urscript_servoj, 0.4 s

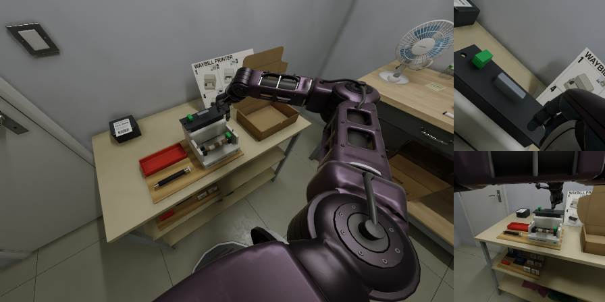R joints 87 64 -91 100 65 -56 41, 556 -279 223, 1 1 -100, 100 6 1, 35, tips 12 7 105, 13 72 105, 6 36 62, -8 33 55, -18 33 50. Torso joints 713. Camera 115 -41 626, 53 -31 -79, -50 -86 0
servoj([1.5242, 1.1163, -1.5873, 1.7481, 1.1343, -0.9812, 0.7090])
rq_move(145)
set_thumb([0.012, 0.007, 0.105])
set_index([0.013, 0.072, 0.105])
set_middle([0.006, 0.036, 0.062])
set_ring([-0.008, 0.033, 0.055])
set_little([-0.018, 0.033, 0.050])
set_torso([0.713])

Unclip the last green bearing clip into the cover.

servoj([1.3609, 1.1496, -1.6202, 1.7217, 1.0112, -0.8143, 0.7428])
set_thumb([0.013, 0.007, 0.105])
set_index([0.013, 0.071, 0.105])
set_little([-0.017, 0.033, 0.050])
